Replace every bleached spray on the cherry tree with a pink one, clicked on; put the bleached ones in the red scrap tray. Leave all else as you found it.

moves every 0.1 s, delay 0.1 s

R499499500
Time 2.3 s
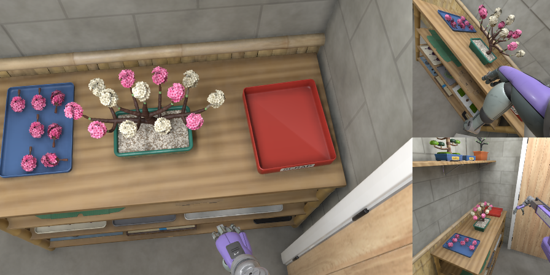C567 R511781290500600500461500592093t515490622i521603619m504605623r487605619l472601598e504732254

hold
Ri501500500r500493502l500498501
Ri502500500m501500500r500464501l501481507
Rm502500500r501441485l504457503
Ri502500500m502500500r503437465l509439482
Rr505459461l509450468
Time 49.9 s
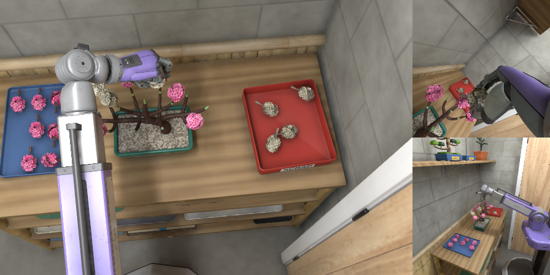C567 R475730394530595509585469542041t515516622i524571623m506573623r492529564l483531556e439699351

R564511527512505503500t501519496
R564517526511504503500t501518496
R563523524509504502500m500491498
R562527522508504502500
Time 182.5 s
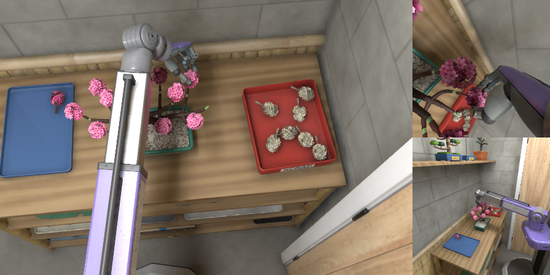C567 R488765413554574460516538591039t513518622i524571623m504572623r492529565l483531557e457718383

R499510495500500501500
R499512495
hold
hold
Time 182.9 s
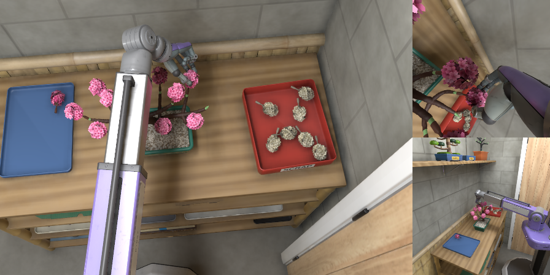C567 R487765413554574460517537591038t511518621i522571623m506572623r492529564l483531557e457719383

R500508496
R501506497
R502503498
R502502499
R501502499
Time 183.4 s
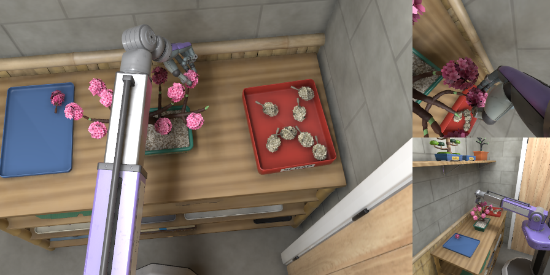C567 R487765413554574460516538591039t512518622i522571623m506572623r492529564l483531557e457719383

hold
hold
R501500499t506541483i498478494m499477490
R501498500t505537486i499480495m499479492
R501498500t505534488i499482496m499481493
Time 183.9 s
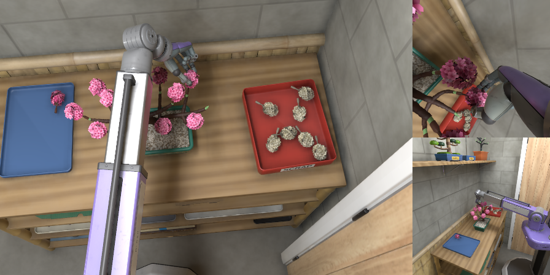C567 R487765413554574459516538591039t513517622i523571623m507572623r492529564l483531557e457718383

R501498500t504532490i499483497m498482494
Rt503531491i498484497m498483494
Rt502529491i498485496
Rt502529492i498485497m499484495
Rt501515497i499493499m500492498r500500499l500500501
R501499500t500501500i501500500m501500500r500500499l500500499
Rt500499500i500501500m500501500r499500500l501500500
Rr499500500l501500500
Ri500501500m499501500r500500501l500500501
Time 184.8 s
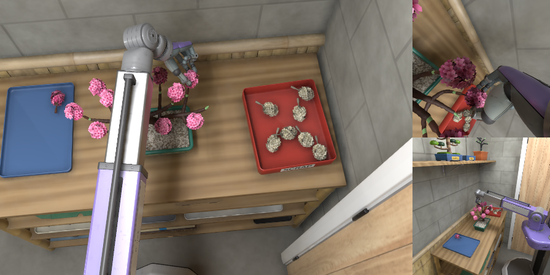C567 R488764413554574460516538591043t514514622i524572623m507574624r492529564l483531556e458718383

Rt500500499i500501500m500501500r501500500
R500494501t500496499i500505500m500505500l500500501
R498486505i500509499m500507499r500500504l500499505
R492475511501501500500t500494500i500511500m500509499r499499506l500499507
R485464518502501500500t500494501i500511500m500510500r499502509l500501507
